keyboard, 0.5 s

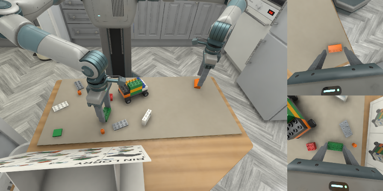R -141 561 398, 0 100 0, -18 0 -98, 62. L 328 539 623, 0 100 0, 24 0 97, 76. Base. Camera 594, 4 74 67, 100 -5 0

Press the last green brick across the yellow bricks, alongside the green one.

R> d35 r93 w50 e16 x10
